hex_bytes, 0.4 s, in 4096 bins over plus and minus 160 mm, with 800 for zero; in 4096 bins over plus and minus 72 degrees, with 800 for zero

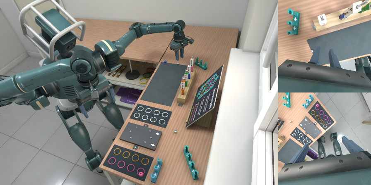R -225 538 503, 0 100 0, -81 0 -59, 110. L 166 745 1068, 3 100 -4, -80 0 -59, 30. Base. Camera 1638, -9 69 72, 99 13 0

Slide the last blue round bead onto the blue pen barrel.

8008008008008008000004A379890B7CF844AA5BAB800800800
